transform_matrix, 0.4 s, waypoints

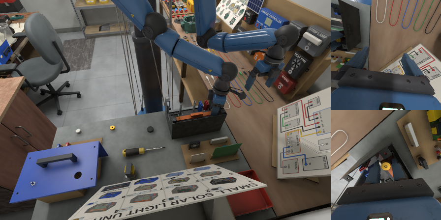R 415 245 128, 0 0 -100, 91 -41 0, 34. L 395 443 231, 0 0 -100, 0 100 0, 94. Base. Camera 861 -78 726, -63 12 -76, 20 98 -1
right matrix: 0.409 0.912 -0.002 0.415 0.912 -0.409 0.000 0.245 -0.001 -0.002 -1.000 0.128; gripper: 0.034
left matrix: -1.000 0.000 0.000 0.395 0.000 1.000 0.000 0.443 0.000 0.000 -1.000 0.231; gripper: 0.094
base: 0.000 0.000 0.000

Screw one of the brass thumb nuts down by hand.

right matrix: 0.175 0.985 -0.002 0.415 0.985 -0.175 -0.001 0.245 -0.001 -0.002 -1.000 0.155; gripper: 0.040
left matrix: -1.000 0.000 0.000 0.396 0.000 1.000 0.000 0.443 0.000 0.000 -1.000 0.231
